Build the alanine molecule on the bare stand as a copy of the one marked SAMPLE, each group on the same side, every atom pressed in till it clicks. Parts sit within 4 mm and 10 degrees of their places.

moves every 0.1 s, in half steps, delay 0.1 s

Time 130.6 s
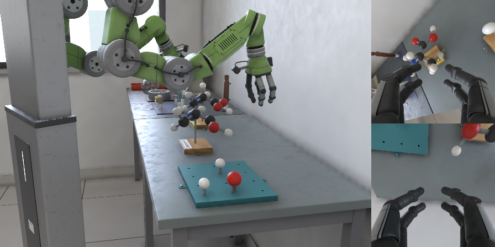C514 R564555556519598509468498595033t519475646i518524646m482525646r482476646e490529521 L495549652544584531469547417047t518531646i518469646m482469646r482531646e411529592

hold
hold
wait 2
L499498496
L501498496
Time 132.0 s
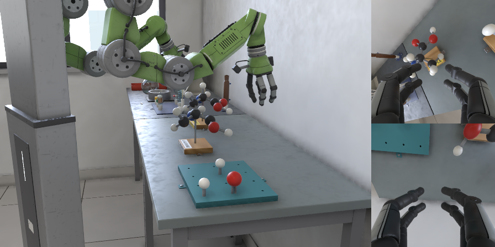C514 R564555553519598508471498596033t519475646i518524646m482525646r482476646e489529519 L498549650545584530466547418047t518531646i518469646m482469646r482531646e412529593

B502514456
B502518446
Re504514501 B503520438
B503522430
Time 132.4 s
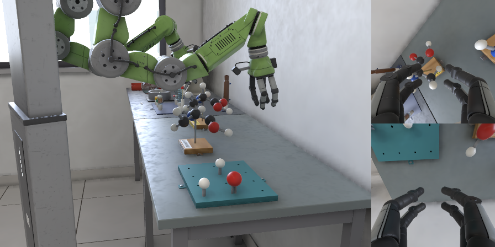C514 R562555536520598505486498599033t519475646i518524646m482525646r482476646e483529514 L512549642549584523454547424047t518531646i518469646m482469646r482531646e418529598

R498498499 B503524425
B503525422
B504525421
B504525421
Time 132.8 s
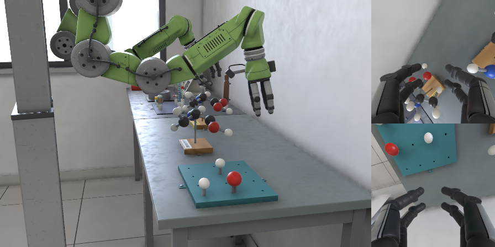C514 R554555511521598500509498600033t519475646i518524646m482525646r482476646e472529508 L529549626553584511438547437047t518531646i518469646m482469646r482531646e428529604

B504525423
B504523426
B503521432
B502519440
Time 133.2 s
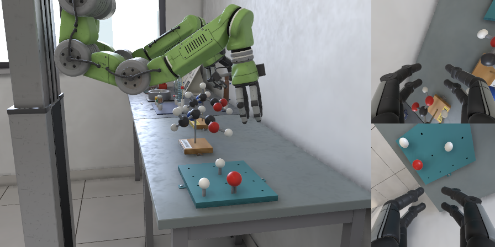C514 R543555492520598496528498596033t519475646i518524646m482525646r482476646e464529505 L541549609554584501427547450047t518531646i518469646m482469646r482531646e436529607

B502516450
B502513460
B501510471
B500506482
